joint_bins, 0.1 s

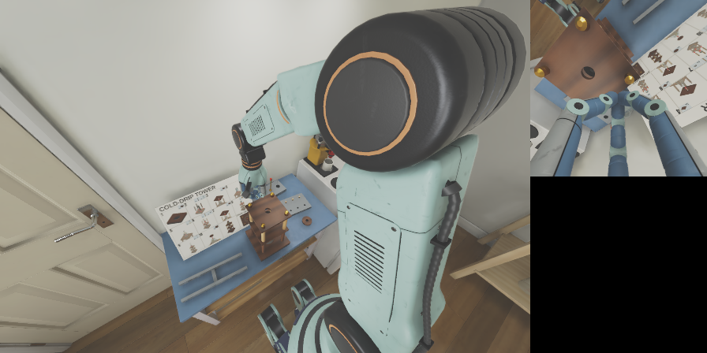R joints 1 7 114 0 49 -19, 393 -9 303, 0 0 -100, 95 31 -1, 0, tips 0 -9 147, 6 2 147, -6 2 147. Torso joints 197. Base. Camera 44 167 811, 58 -37 -73, -54 -84 0

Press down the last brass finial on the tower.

126 130 129 127 125 131 0 128 128 128 129 128 128 128 128 128 128 128 128 128
